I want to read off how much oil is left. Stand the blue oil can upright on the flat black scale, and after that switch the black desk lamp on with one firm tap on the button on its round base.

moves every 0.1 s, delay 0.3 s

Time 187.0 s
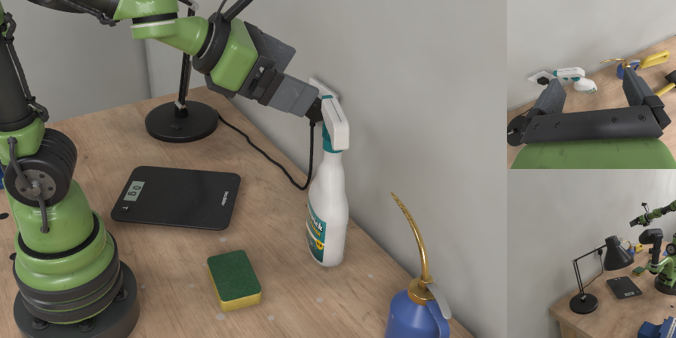C535 R514579409585550519520503402094

hold
R501502499500501500500
R503505498499502501500
R506511495498504503500
R510518493498507504500
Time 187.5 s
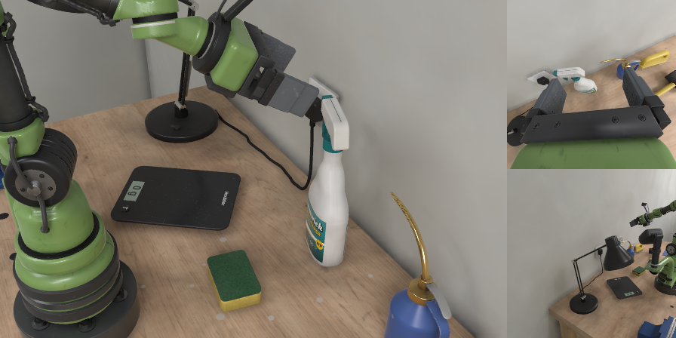C535 R514579409585550519520503402094

R517531488498514506500
R524545482497522507500
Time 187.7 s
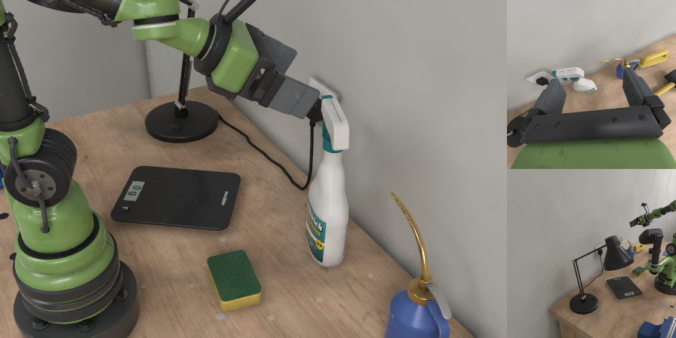C535 R515579408585550517519503402094

R529559478496528508500
R531568476495531506500
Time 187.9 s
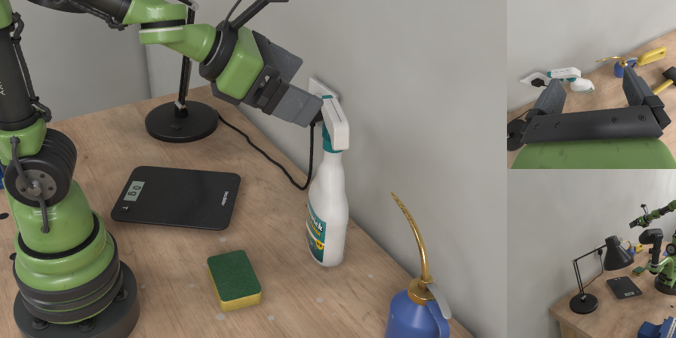C535 R517583407584553513514502401094

R531574476495531504500
R530576478496528502500
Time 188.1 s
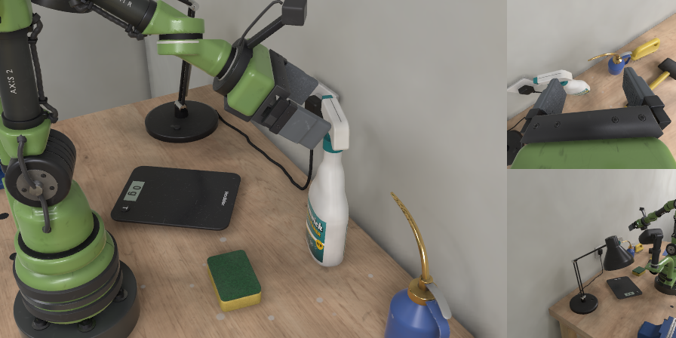C535 R521590404582557501501501400094

R529578481498522500500
R529578483499517498500
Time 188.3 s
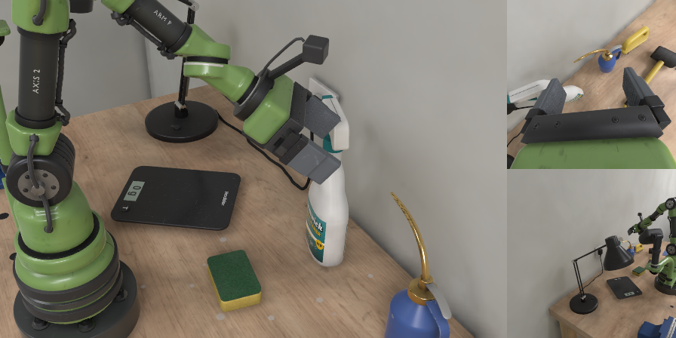C535 R526602400579560485483498401094

R529574486501511497500
R529566488503507496500
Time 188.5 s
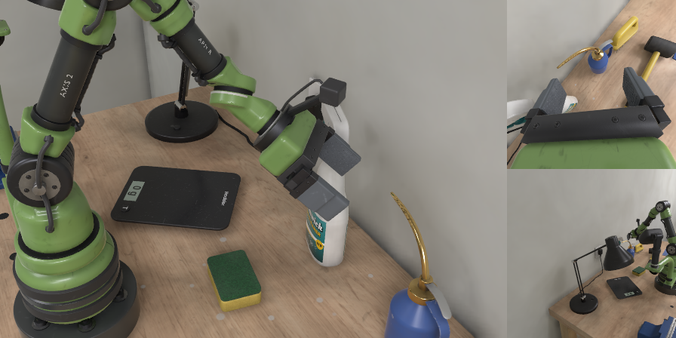C535 R531614396575560472468495405094

R525553491503504496500
R520539493503503497500
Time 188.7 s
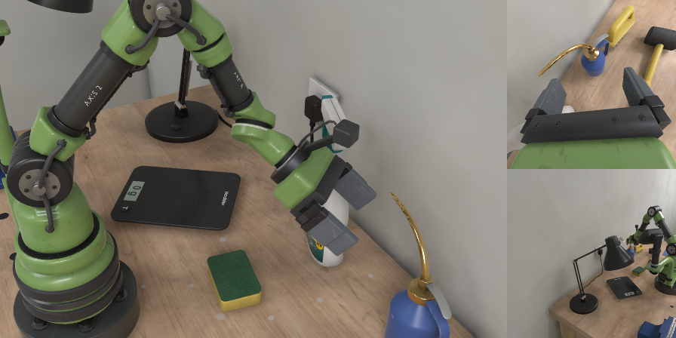C535 R536627394573559465459495409094

R513524496
hold
